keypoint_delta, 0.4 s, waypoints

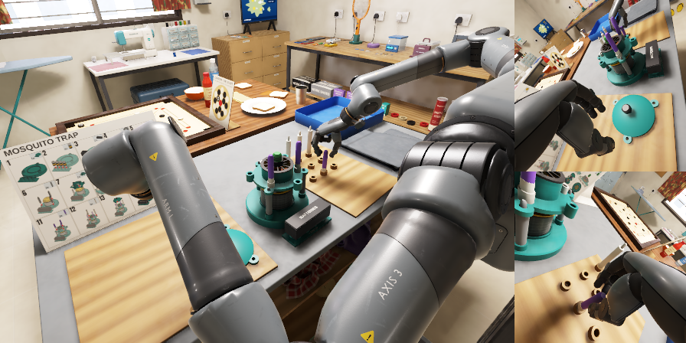R 220 497 851, 0 100 0, -92 0 40, 26, tips 17 25 123, 25 68 124, 6 67 125, -13 40 66. L -162 394 430, 0 100 0, -23 0 -97, 45, tips 17 -16 124, 26 -78 125, 6 -78 124, -15 -78 121. Base. Camera 598, -2 55 83, 100 4 0

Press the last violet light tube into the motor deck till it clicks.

R500504500489500505511499496t500504500i500493500m500492500r500500500 L500500500498500497502499505t500500500i500500500m500500500r500500500 B500500500
